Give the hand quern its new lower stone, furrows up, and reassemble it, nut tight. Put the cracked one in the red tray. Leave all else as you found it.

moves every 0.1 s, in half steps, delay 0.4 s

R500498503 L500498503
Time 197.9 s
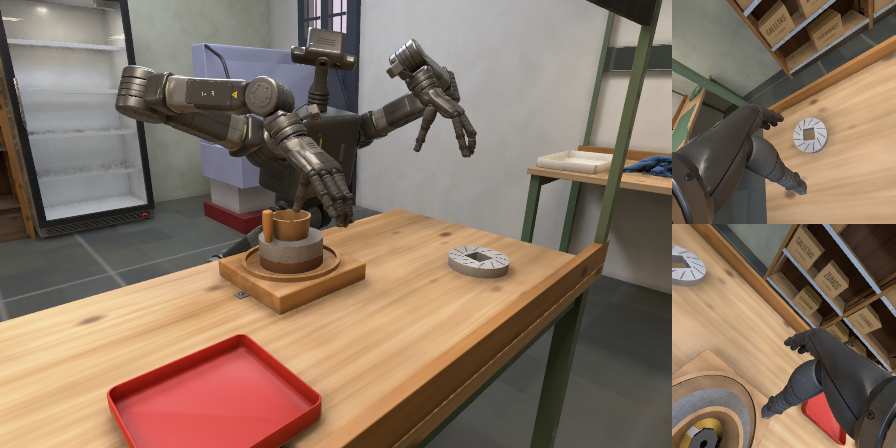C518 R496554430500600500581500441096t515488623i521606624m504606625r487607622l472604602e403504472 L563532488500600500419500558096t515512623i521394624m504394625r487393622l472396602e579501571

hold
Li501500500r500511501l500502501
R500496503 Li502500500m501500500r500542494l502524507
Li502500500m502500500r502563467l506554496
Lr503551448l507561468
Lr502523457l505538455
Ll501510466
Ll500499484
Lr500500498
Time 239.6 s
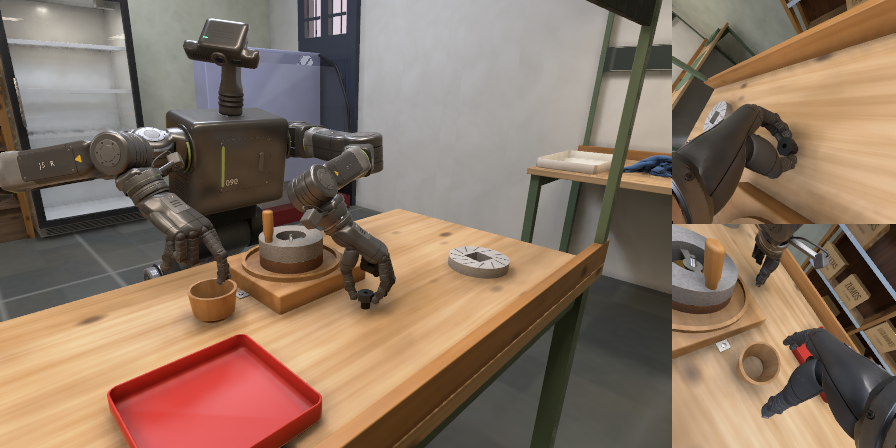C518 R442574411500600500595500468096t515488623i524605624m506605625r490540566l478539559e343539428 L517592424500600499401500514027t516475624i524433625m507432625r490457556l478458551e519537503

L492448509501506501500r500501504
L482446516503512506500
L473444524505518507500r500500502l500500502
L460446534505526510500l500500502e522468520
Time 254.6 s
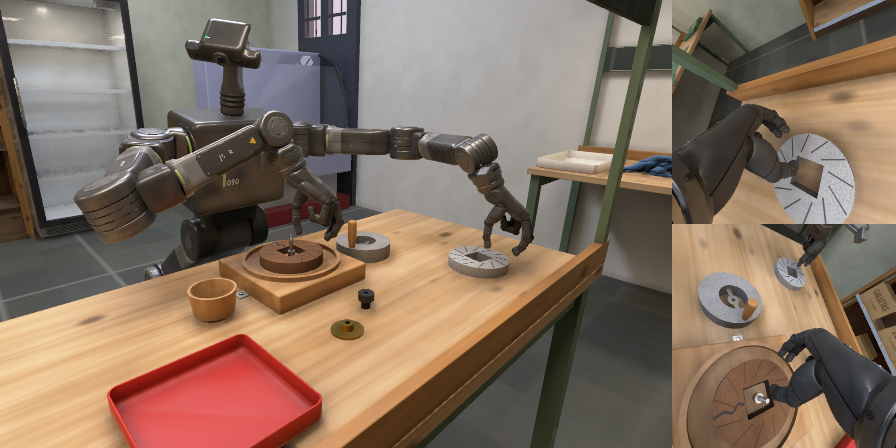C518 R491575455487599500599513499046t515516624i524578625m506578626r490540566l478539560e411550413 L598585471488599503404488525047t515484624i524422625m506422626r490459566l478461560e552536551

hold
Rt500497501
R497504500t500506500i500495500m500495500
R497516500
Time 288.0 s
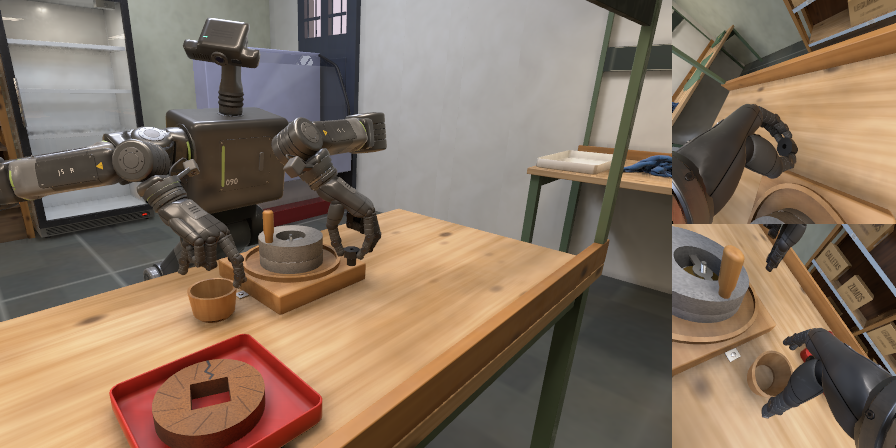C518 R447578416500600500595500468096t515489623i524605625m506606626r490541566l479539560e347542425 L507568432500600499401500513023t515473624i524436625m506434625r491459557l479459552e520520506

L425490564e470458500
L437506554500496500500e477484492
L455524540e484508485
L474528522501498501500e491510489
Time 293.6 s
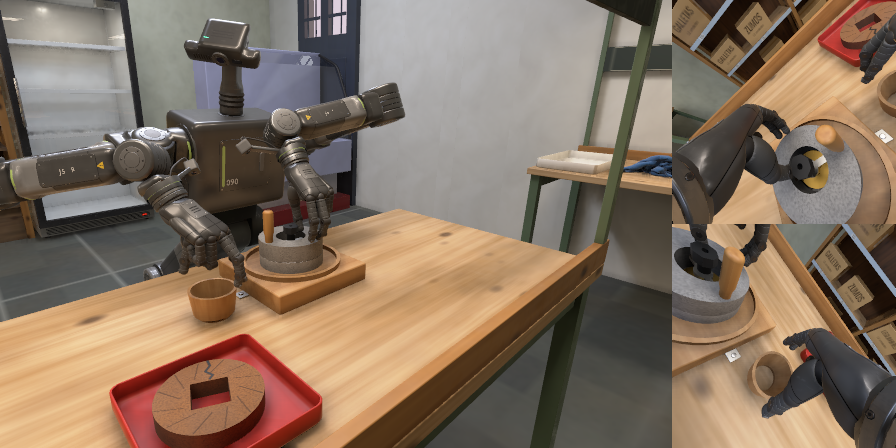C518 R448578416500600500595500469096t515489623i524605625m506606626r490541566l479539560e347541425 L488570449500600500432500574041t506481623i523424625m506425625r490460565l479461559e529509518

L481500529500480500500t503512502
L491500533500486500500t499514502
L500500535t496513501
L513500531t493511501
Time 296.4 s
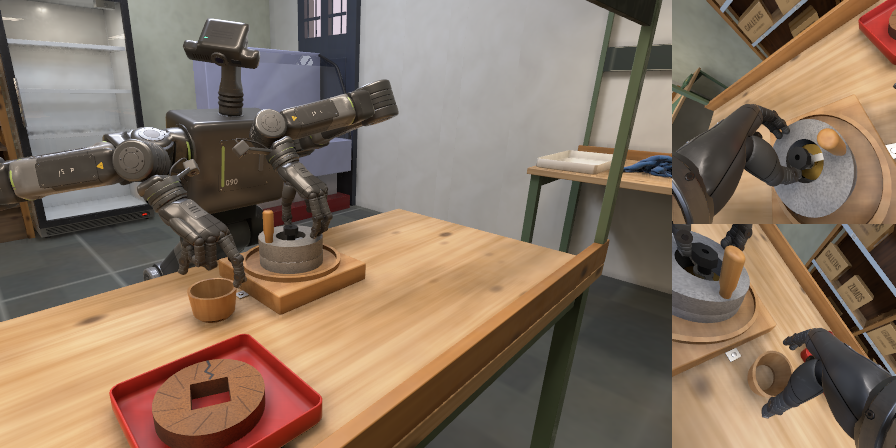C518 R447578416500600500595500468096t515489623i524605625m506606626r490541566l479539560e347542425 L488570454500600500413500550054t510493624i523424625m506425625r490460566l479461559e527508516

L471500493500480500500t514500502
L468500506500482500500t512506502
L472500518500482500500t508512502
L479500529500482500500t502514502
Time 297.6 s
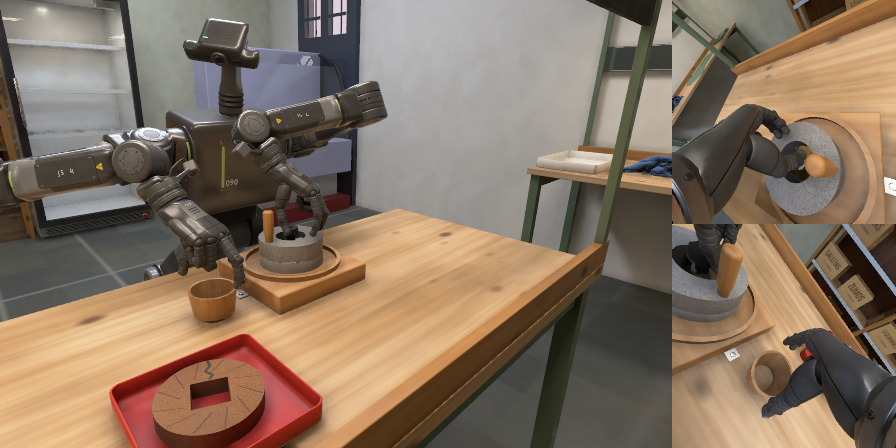C518 R447579416500600500595500468096t515489623i524605625m506606626r490541566l479539560e347542425 L484570455500600498401500511037t536477622i523424625m506425625r490460566l479461559e518509508

Lt504491500
hold
Lt502497500
hold
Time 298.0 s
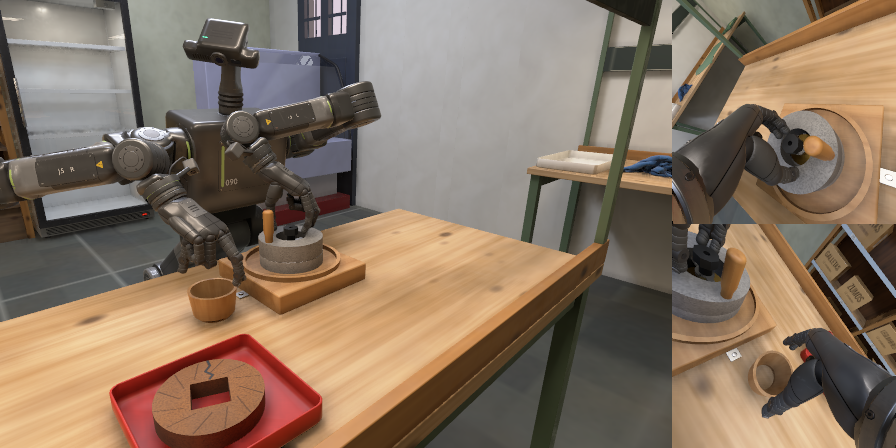C518 R447578416500600500595500468096t515489623i524605625m506606626r490541566l479539560e347542425 L479570456500600500400500507049t511489624i523424625m506425625r490460566l479461559e514510505

hold
Lt500498500i500503500m500502500
L501500501t500495500i500505500m500504500
Lm500504500
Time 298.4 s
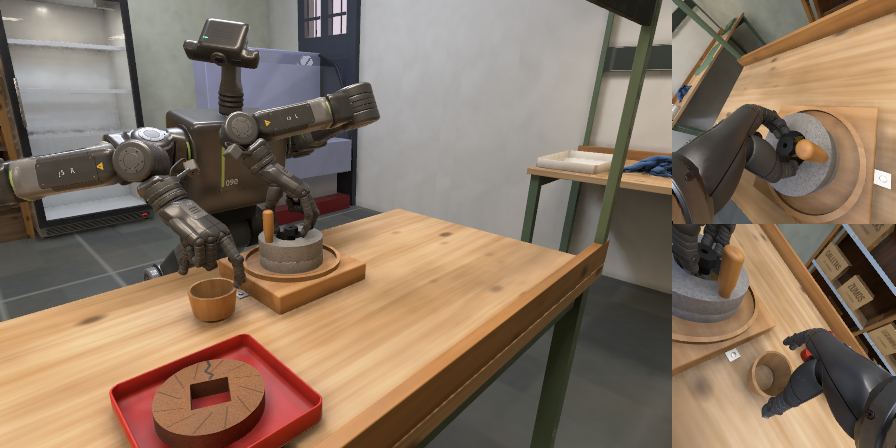C518 R447578416500600500595500468096t515489623i524605625m506606626r490541566l479539560e347542425 L479570456500600500400500507043t514483624i523424625m506425625r490460566l479461559e514510505

Lt500495500i500505500m500504500
Lt500496500i500505500m500504500
Lt500496500i500505500m500504500
Lt500496500i500505500m500504500
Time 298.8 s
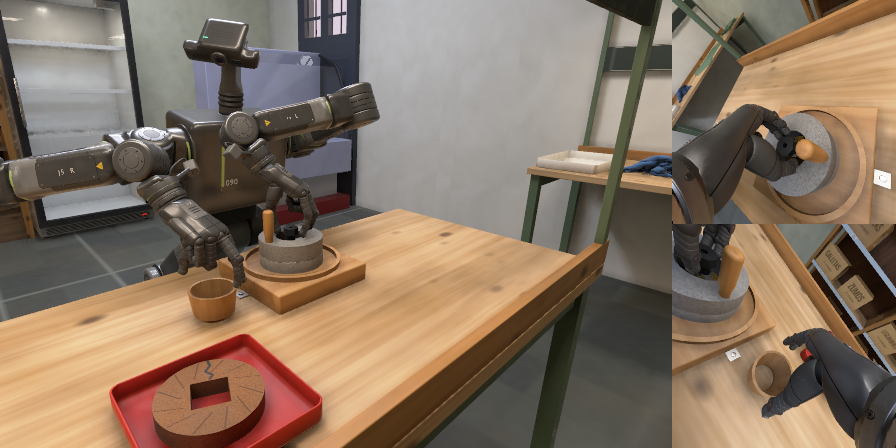C518 R447578416500600500595500468096t515489623i524605625m506606626r490541566l479539560e347542425 L479570455500600500400500507035t515479624i523428625m506428625r490460566l479461559e514510505

Lt501500500i500505500m500504500
Lt500501500i500500499m500504500
L500498503500502500500t500494499i500503499m500501500
L497498503500522500500t501481495i499508497m500506497r500500498l500500498e506490508
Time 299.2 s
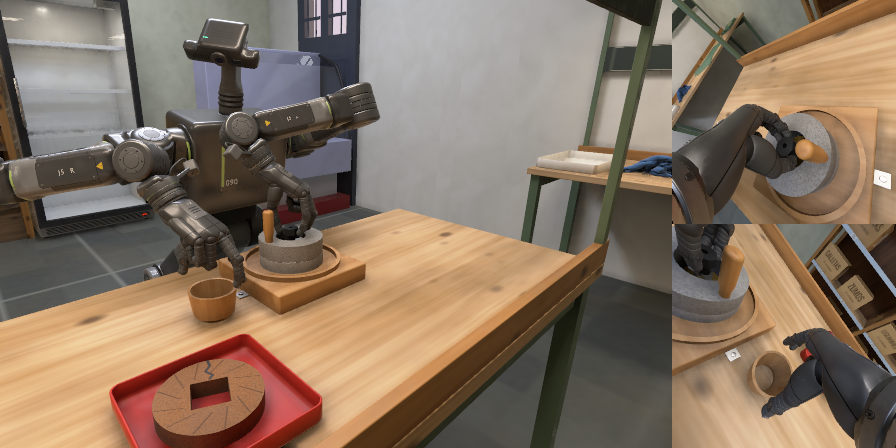C518 R447578416500600500595500468096t515489623i524605625m506606626r490541566l479539560e347542425 L479570455500600500400500507027t515475625i524434626m506433625r490460566l479461559e514510505

L497498503500544500500t503471490i498514496m500511495r500500497
L500498503500556500500t502478493i498512497m500509496l501500497
L501498501499556501500t500476492i498514496m500510496r500500497
L500498500499556501500t498474491i498517495m500510496r500500497l501499498
L499498499500558500500t497471489i498518494m500510496l501499498
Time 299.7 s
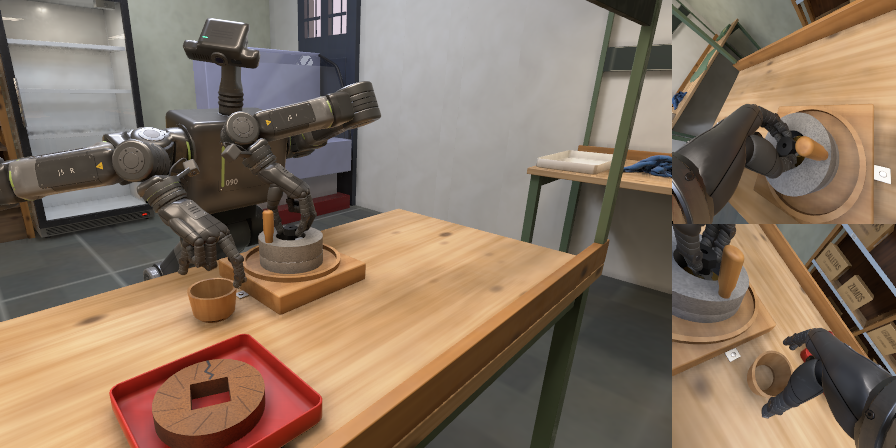C518 R447578416500600500595500468096t515489623i524605625m506606626r490541566l479539560e347541425 L479570455500600500402500522023t517473624i524434625m506435625r490460564l478461558e516508507

L499498499500558500500r500500497l500500498e535498533
L497498500499556501500t496471489l500500498
L496496499497544500500t494471489r500499497l500500498
L494496497497532500500
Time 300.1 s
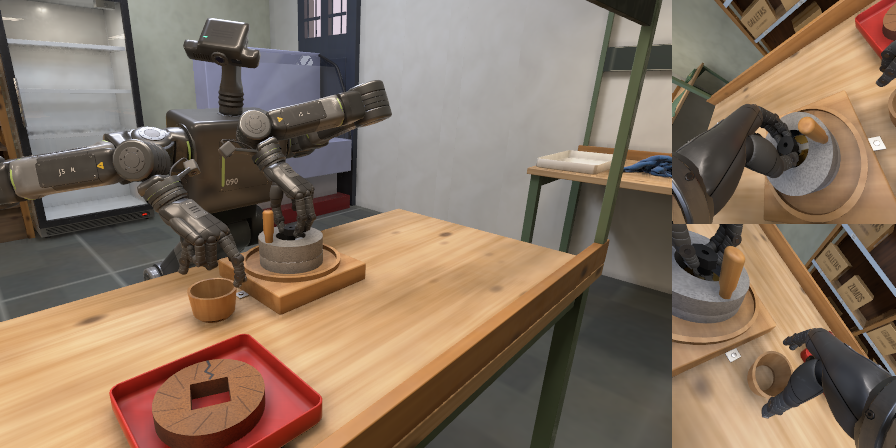C518 R448578416500600500595500469096t515489623i524605625m506606626r490541566l479539560e347541425 L479570456500600501419500558022t519472624i523434625m506437624r490460561l479460555e524509513

L499498501500494500500t490471489i500519494m501505498l500499498
hold
Lt488471488r499499499
hold
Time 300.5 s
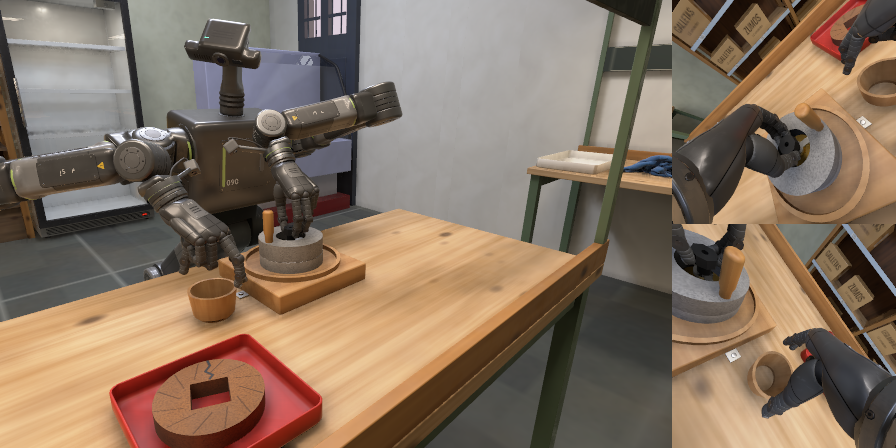C518 R448578416500600500595500469096t515489623i524605625m506606626r490541566l479539560e347542425 L480571456501600500439500579020t523472624i522433625m505440623r490459558l479460553e530509519

Lt488471488m500505497r499499499l500499499
R500500503 Lt492479493i499513496m500504498l500499500
R501510501 Lt497494498i500504499m500501499l500500501
R501522501 L497496500t501500500i500499500m500499500r500501501l500501501
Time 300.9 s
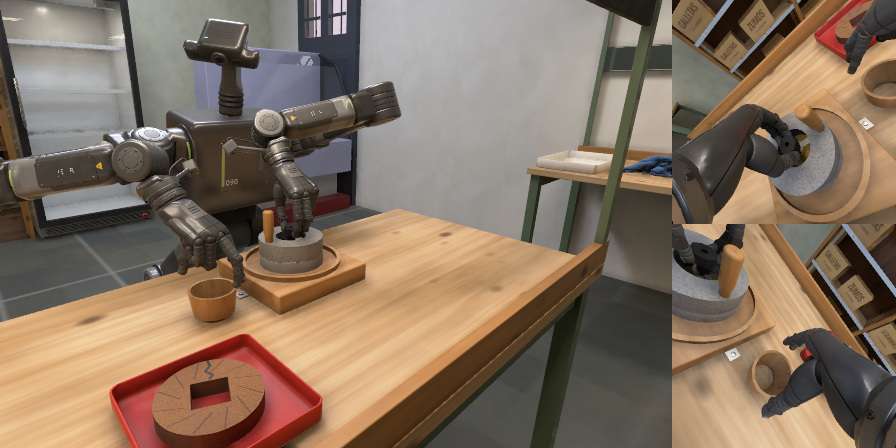C518 R447578416500600500595500468096t515489623i524605625m506606626r490541566l479539560e347542425 L480570456500600500433500574021t521472624i524433626m506440624r490458556l478459551e529509517

R501532501 Lt500501500i500499500m500499500
R501532501t500507501i500497501m500497500 Lt500502500i500499500m500498500
R501528501t500509501i500495501m500496500 L497496500t500502500i500498500m500497500
R500520503 L497492500t498505500i500494500m500491501r500500501l501500501
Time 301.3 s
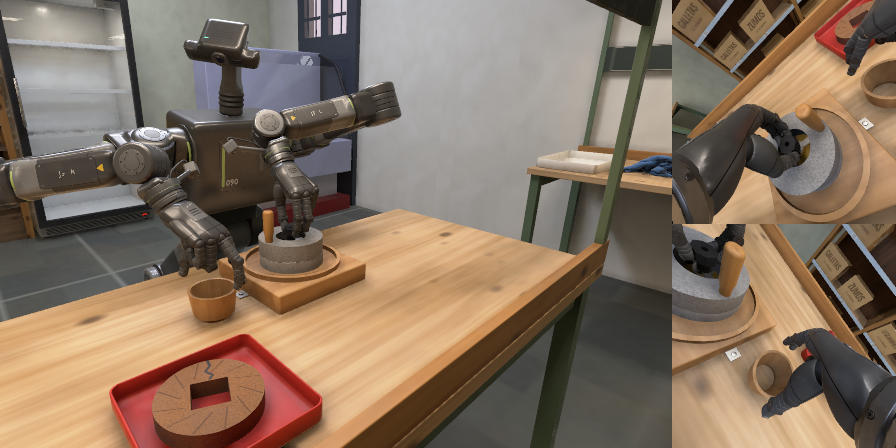C518 R448581416500600500595500468096t515489623i524605625m506606626r490541566l479539560e347542425 L480570456501600500433500574023t521473624i524432626m506439624r490458556l478459552e529509517

R500510503t500505500i500496500m500496500 L499480501t496506500i500493500m501488501r500500502l501502503
Rt500505500i500496500m500496500 L502464504t495505500i500497500m501489501r500501506l501501506
Rt500506500i500496500m500496500 L509450508t496502500m500495500r500501504
Rt500506500i500496500m500496500 L520444516m500499500l501500503
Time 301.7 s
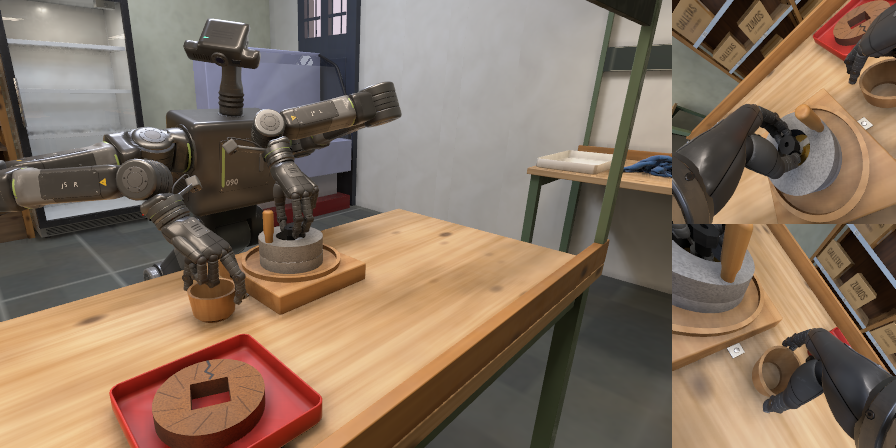C518 R448587416500600500595500468090t515497624i524600626m506602626r490541566l479539560e346543425 L479570456500600500434500575030t521477624i524429626m506434624r490459557l478459552e529509517

R500498503t500501500i500501500m500496500 L542444531t498500500m500502500r500500502l500500502e523472549
Rm500496500 L563448544500498500500
Rm500496500 L582456556m500501500r500500502
Rt500503501i500499500m500500499 L589464563500498500500r500500502l501500501
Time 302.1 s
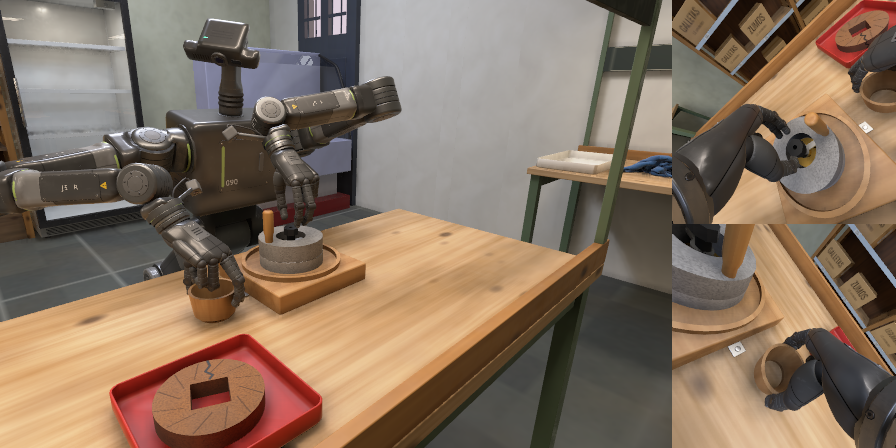C518 R448588416500600500595500468080t515502624i524596625m506597626r490541566l479539560e346543425 L481561457500600500434500575041t516481624i524426626m506424625r490460562l479461558e530505521

Rt500517501i499493501m500495500r500500498l500501499 L592472566500496500500r500500502
Rt501529498i499487501m500489499r500500497l501500497 L592478566e545512607
Rt502535496i499483502m500483499l501500497 L587484561500498500500e537516605
Rt502532496r500500497l501501497 L580486555500498500500e528520594
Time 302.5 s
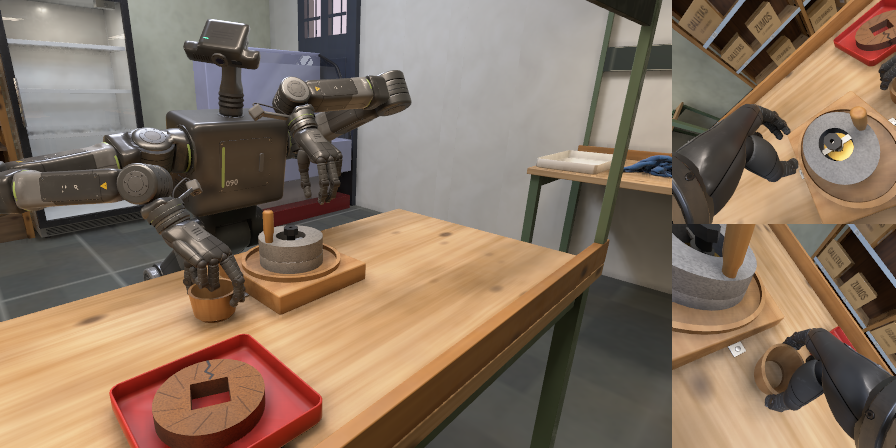C518 R448588416500600500595500468080t515501624i524597626m506594625r490541566l479539560e346543425 L497552467500600500433500574040t515481624i524426626m506426625r490460565l478461559e540503538

Ri499483501m500482498r500500497l501500497 L564492545e519520574
R500494500r500500497l500500498 L547492532500498500500
R499486501t502532496r500500497l500500498 L523496519
R500474503
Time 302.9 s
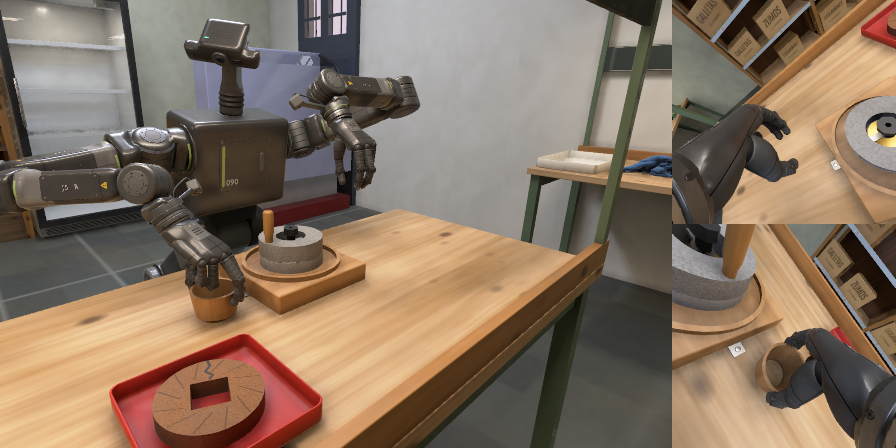C518 R448588416500600500595500468075t515506625i524596626m506595625r490541563l479539557e346543425 L515549480500600500432500573040t515481624i524426626m506426625r490460566l479461560e548506560

R502460504t502533496i499486501r500501497l500501498
R503444506 L499498501
R506426508500498500500
R509412514r499501498l500501499
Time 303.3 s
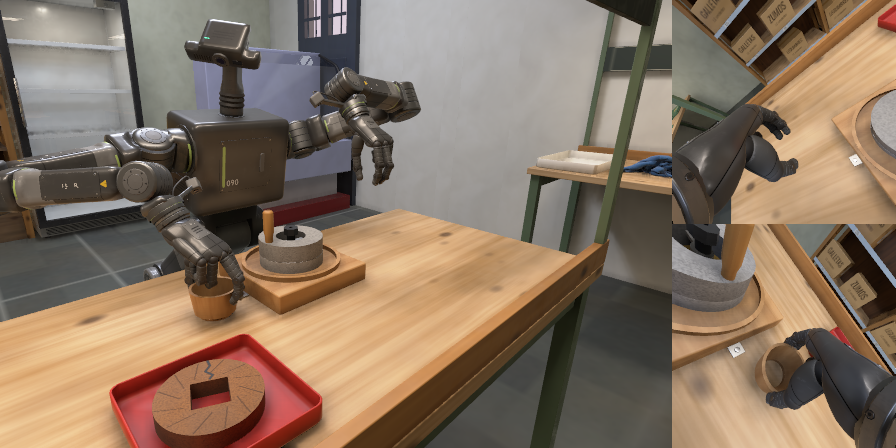C518 R448586416500600500595500468074t515505625i524594626m506594625r490540559l479540554e346543425 L521548484500600500431500572040t515481624i524426626m506426625r490460566l479461560e550508567

R514404521500496500500
R520402529500494500500e551490471
R527406536500494500500
R531408543500494500500
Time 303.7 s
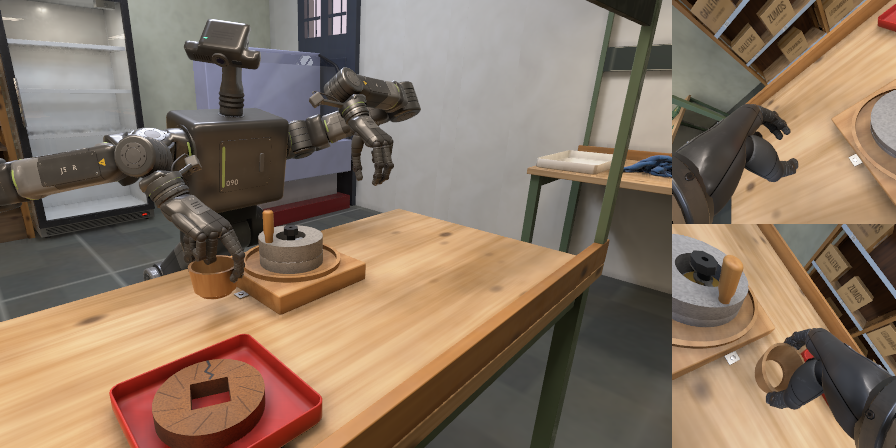C518 R449572417500600500595500469074t515505625i524594626m506594625r490542557l479541552e350542423 L521548484500600500431500572040t515481624i524426626m506426625r490460566l479461560e549508567

R539414552500490500500
R545418560500488500500
R550432567500488500500
R552444570500488500500
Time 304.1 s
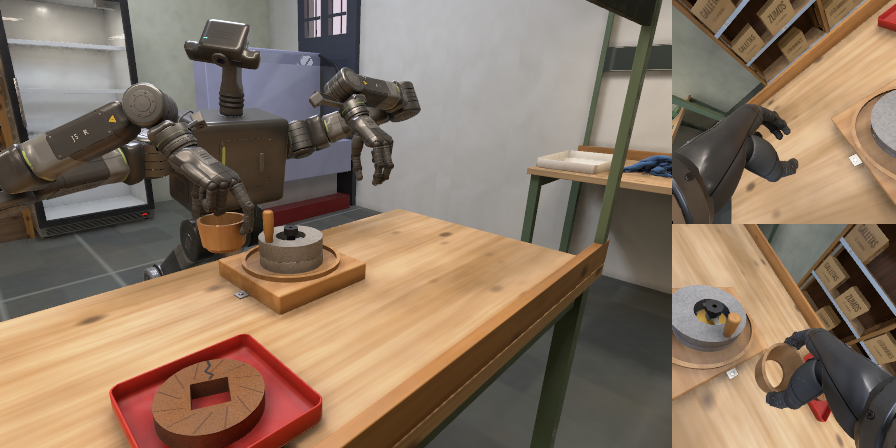C518 R454553424500600500596500473074t515505625i524594626m506594625r490542556l478541552e362540416 L521548484500600500431500572040t515481624i524426626m506426625r490460566l479461560e549508567

R556460576500486500500
R556476576500486500500
R554494571500486500500
R546510562500488500500e560490503
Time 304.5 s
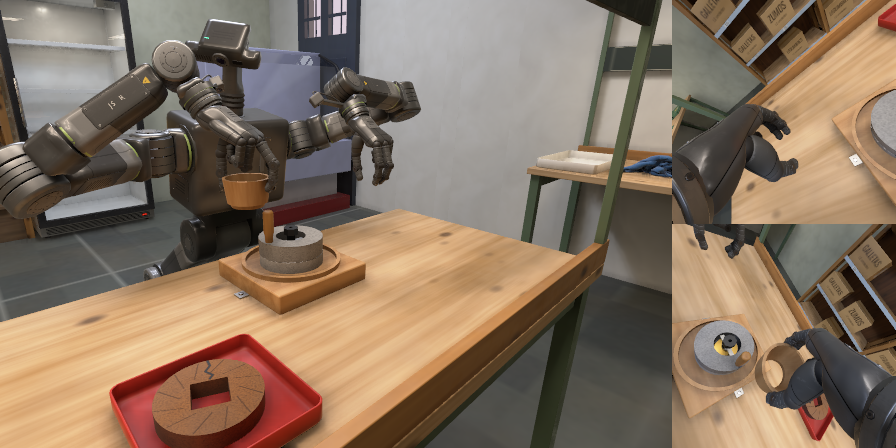C518 R464538437500600500598500482074t515505625i524594626m506594625r490542556l478541552e383534411 L521548484500600500431500572040t515481624i524426626m506426625r490460566l479461560e549508567

R535526548500492500500
R523540534500494500500
R511558518
R503570508
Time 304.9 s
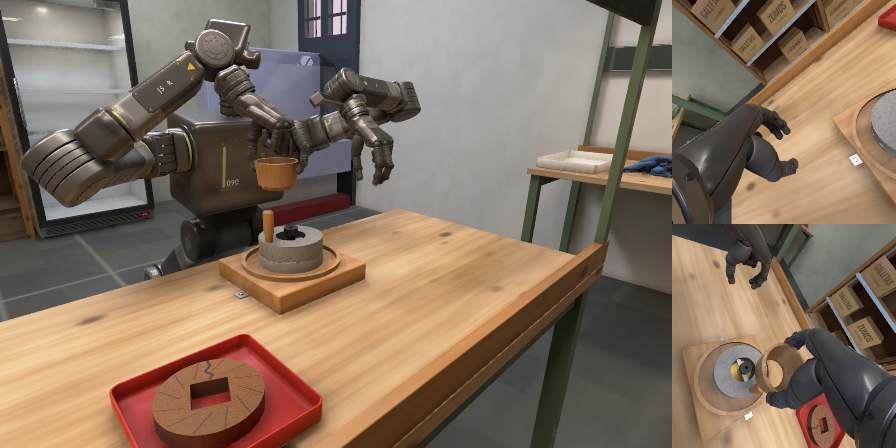C518 R475537451499600500600501491074t515505625i524594626m506594625r490542556l478541552e400530411 L521548484500600500431500572040t515481624i524426626m506426625r490460566l479461560e549508567

R499576501
R499572501
R499558501
R499538501
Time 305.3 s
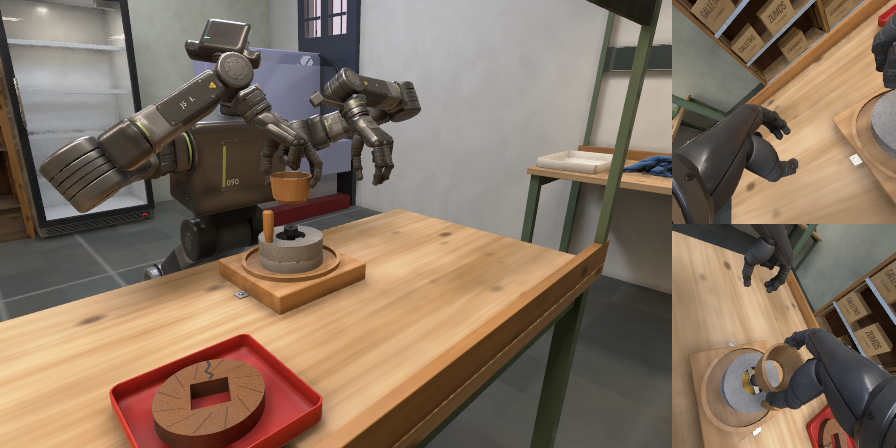C518 R479550456499600500600501494074t515505625i524594626m506594625r490542556l478541552e402536411 L521548484500600500431500572040t515481624i524426626m506426625r490460566l479461560e549508567

R499518501
hold
R499498501
hold
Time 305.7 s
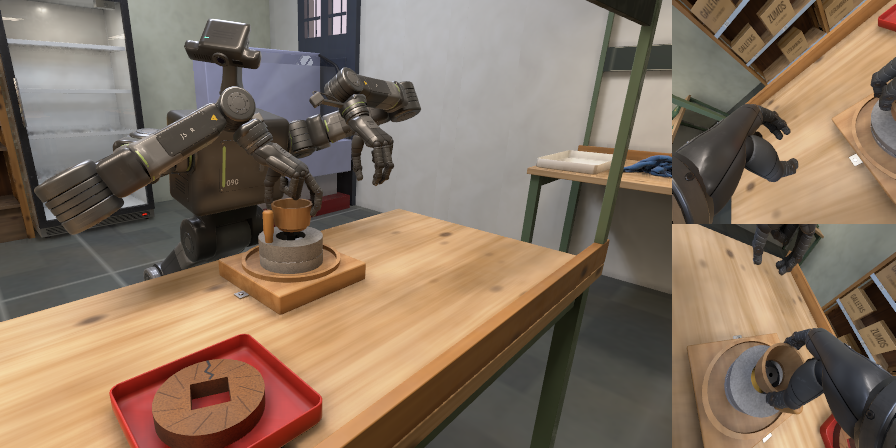C518 R479561456499600500600501494074t515505625i524594626m506594625r490542556l478541552e399543411 L521548484500600500431500572040t515481624i524426626m506426625r490460566l479461560e549508567

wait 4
L497498500
hold
hold
hold
R496498502
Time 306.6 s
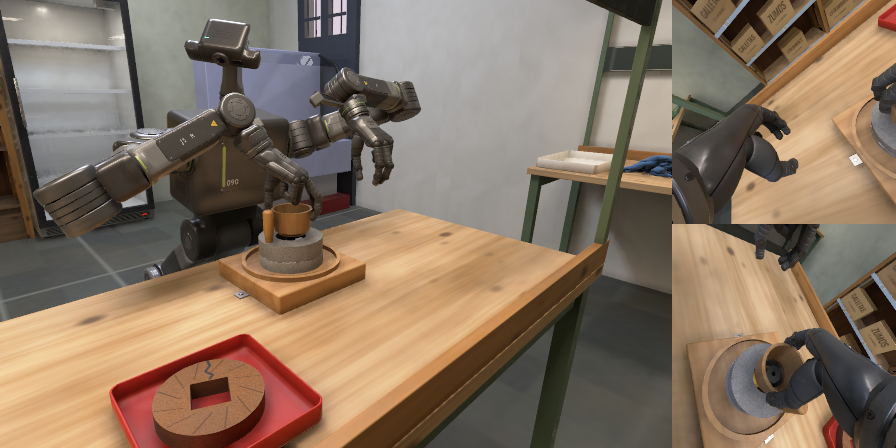C518 R479562456499600500600501494074t515505625i524594626m506594625r490542556l478541552e399544411 L521548484500600500431500572040t515481624i524426626m506426625r490460566l479461560e549508567

R493500502500500497500
R493502502
R496506502
R499510501t503533495i498485501m500483499r500501499l500501499
R499510501
R499510501
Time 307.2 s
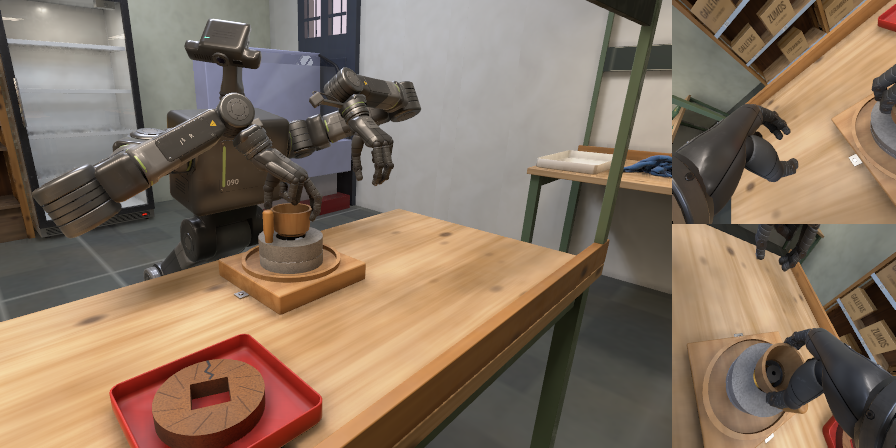C518 R478562456500600500600500494074t515505625i524594626m506594625r490542556l478541552e397544411 L521548484500600500431500572040t515481624i524426626m506426625r490460566l479461560e549508567

R499508501
R499506501
hold
hold
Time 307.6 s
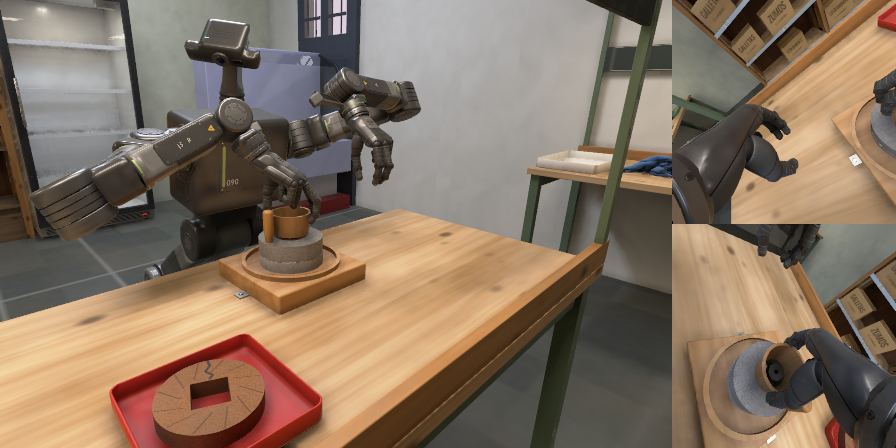C518 R478564456500600500600500494074t516505624i524594626m506594625r490543556l478542551e397546411 L521548484500600500431500572040t515481624i524426626m506426625r490460566l479461560e549508567

hold
hold
hold
R499500501
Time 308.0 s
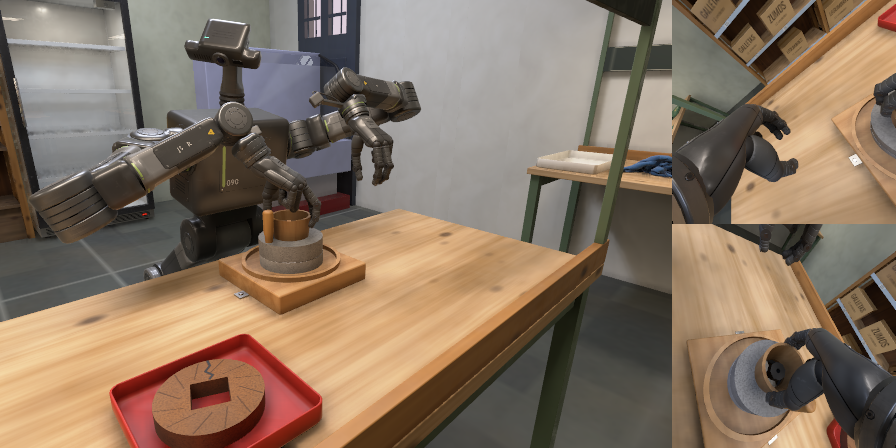C518 R478565456500600500600500494074t516505624i524594625m506594625r490543556l478542551e396546411 L521548484500600500431500572040t515481624i524426626m506426625r490460566l479461560e549508567

hold
Rt501532496
R499498501
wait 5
Rt501521499i499490501m500489500
R499496501t500505500i500498500m500497500
Rt500499500i500501500m500501500
Rt500499500i500501500m500501500
Rt500499500i500502500m500502500
R499494501t500499500i500502500m500503500
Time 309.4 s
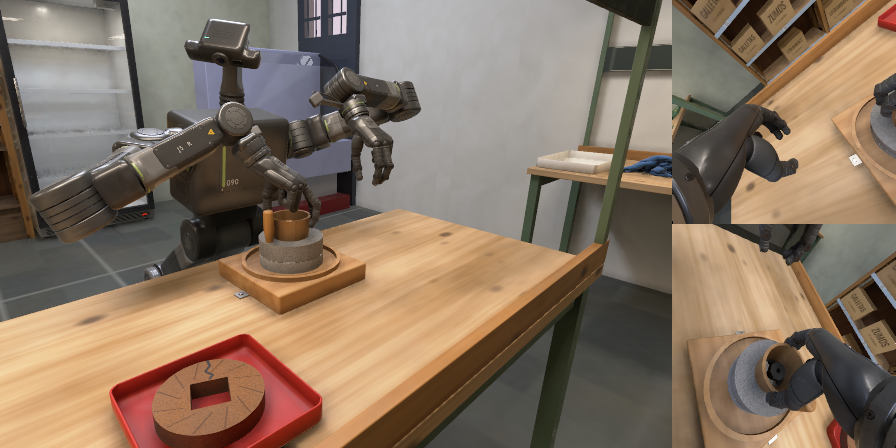C518 R478565456500600500600500494076t515504624i524595625m506595625r490543556l478542551e396546411 L521548484500600500431500572040t515481624i524426626m506426625r490460566l479461560e549508567

R499484501t500492500i500505501m500507500r500499502l500499501
R499470501t500486499i499506500m500509500r500498506l501497503
R497460500i500506499r500499504l501498506
R493452496500502500500t500495499m500504500r500498504l501499504
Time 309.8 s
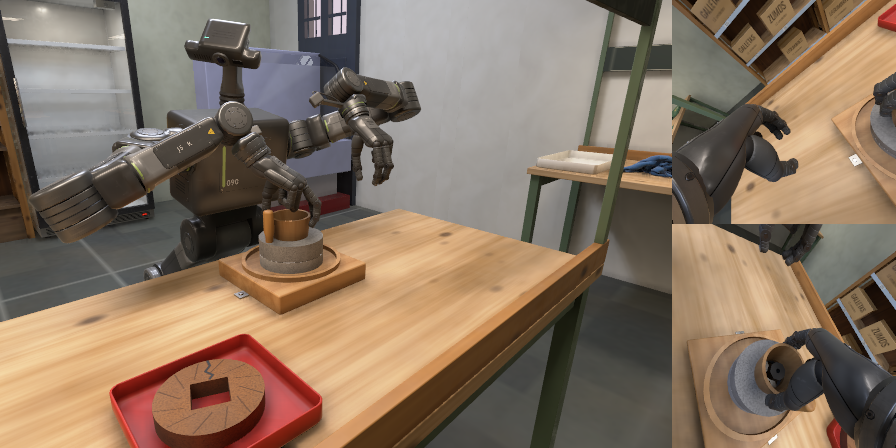C518 R478565456500600500600500494081t515501624i524598625m507597625r490543556l478542551e396546411 L521548484500600500431500572040t515481624i524426626m506426625r490460566l479461560e549508567

R485450484500506500500m500501500r500499505l500500502
R476452467500512500500m500499500l500500502
R461456448500520500500r500501503
R449462434500526500500r500500502
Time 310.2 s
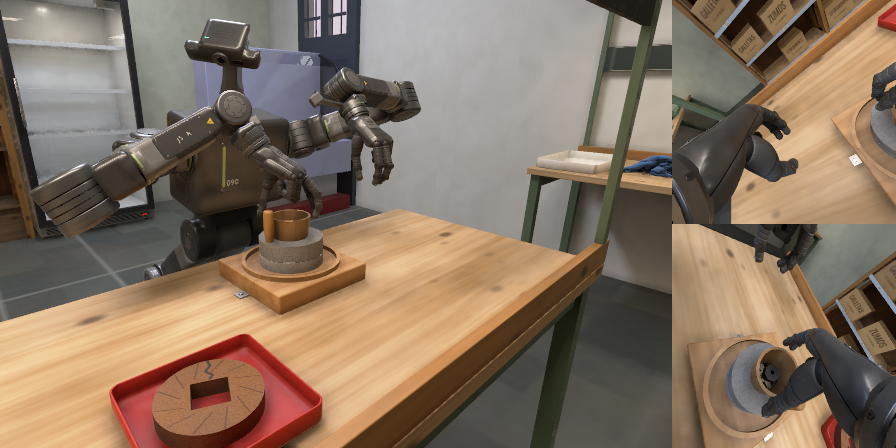C518 R478558455501600500600499493096t515488623i524604625m507606625r490541561l478540556e398542411 L521548484500600500431500572040t515481624i524426626m506426625r490460566l479461560e549508567

R443466423500528500500l500500502
R441474419500530500500r500500501
R440480418500530500500
R440482418499530501500l501499501
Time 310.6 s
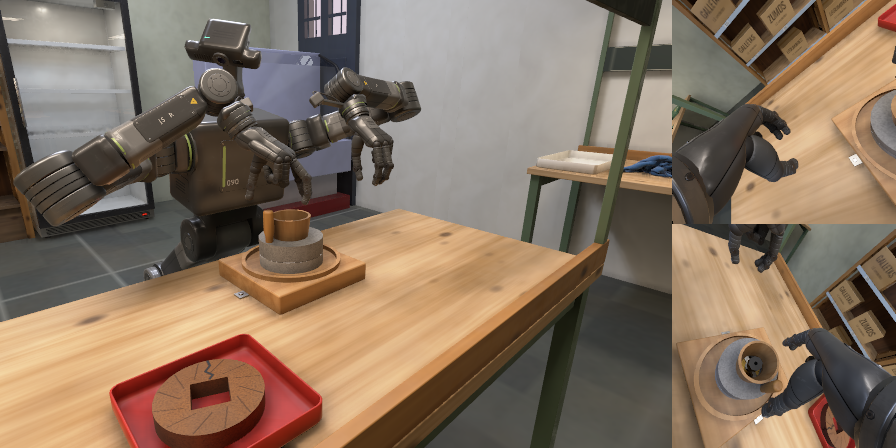C518 R470549445501600500598499480096t515489623i524603625m507605625r490540565l478540557e389538410 L521548484500600500431500572040t515481624i524426626m506426625r490460566l479461560e549508567

R444486424500528503500
R450488433499526501500
R460492446500522500500
R470492462500516500500
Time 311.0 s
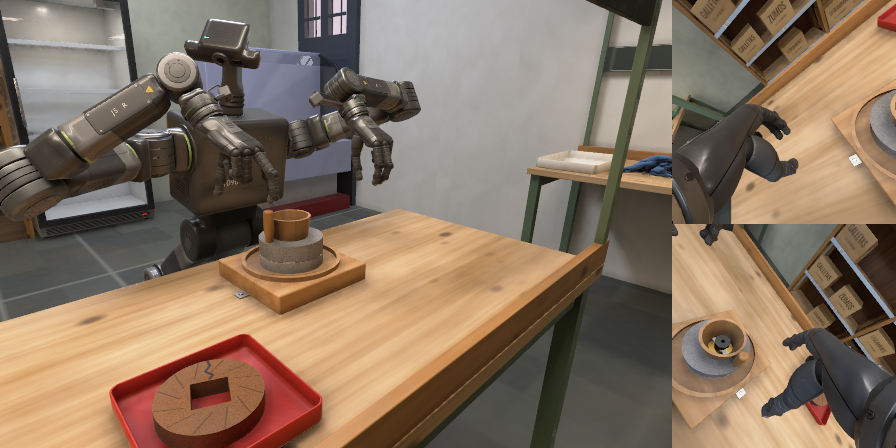C518 R458545428501600500592499460096t515489623i524603625m507605625r490540566l478539559e373537413 L521548483500600500431500572040t515481624i524426626m506426625r490460566l479461560e549508567

R485494481
R496496496499502501500
R500498503
hold
